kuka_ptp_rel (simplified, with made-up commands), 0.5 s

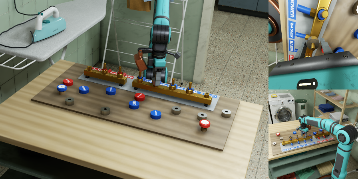R joints -26 -3 109 0 74 78, 560 244 83, 0 0 -100, 79 61 0, 49. Base. Camera 2171 1005 1004, -77 -42 -48, -50 86 6

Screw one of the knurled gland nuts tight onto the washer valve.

PTP_REL {A1 0.06, A2 0.01, A3 0.06, A4 0.29, A5 -0.21, A6 -60.25}
